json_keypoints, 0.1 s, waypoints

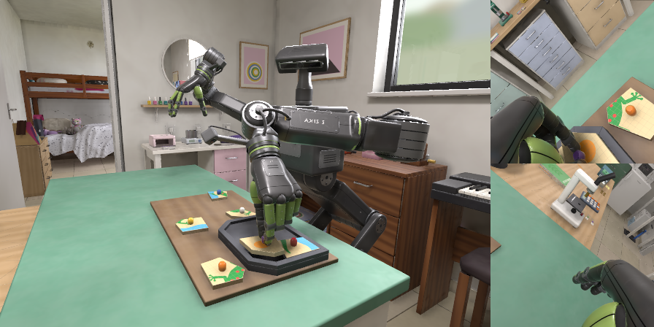R 419 -157 1053, 0 0 -100, 100 0 0, 96, tips 15 -12 123, 21 106 124, 4 106 125, -13 107 122, -28 104 102. L 503 435 857, 1 -1 -100, -25 -97 0, 2, tips 16 -34 125, 16 -58 125, 7 -44 66, -10 -41 59, -22 -41 53. Camera 777 807 1083, -51 -83 -20, -85 52 1
{"right": {"points": [418.7, -156.6, 1173.3, 360.5, -156.8, 1053.4, 476.5, -156.8, 1053.3], "thumb": [15.0, -12.0, 123.1], "index": [21.1, 105.6, 124.2], "middle": [4.0, 106.3, 125.3], "ring": [-12.5, 106.7, 121.6], "little": [-28.1, 104.3, 102.2]}, "left": {"points": [501.5, 435.9, 976.8, 500.1, 424.7, 856.8, 505.6, 445.7, 856.8], "thumb": [15.7, -34.3, 124.6], "index": [15.8, -58.1, 125.3], "middle": [6.7, -43.9, 66.1], "ring": [-10.3, -41.3, 58.8], "little": [-21.9, -41.0, 53.4]}}

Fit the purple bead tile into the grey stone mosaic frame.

{"right": {"points": [418.6, -157.5, 1173.0, 360.6, -157.6, 1053.0, 476.6, -157.6, 1053.0]}, "left": {"points": [502.2, 436.7, 974.3, 500.8, 426.7, 854.3, 505.8, 446.1, 854.3], "thumb": [16.7, -40.4, 123.1], "index": [16.7, -52.4, 123.5], "middle": [6.6, -43.8, 65.9], "ring": [-10.5, -41.5, 58.7], "little": [-21.5, -41.0, 53.2]}}
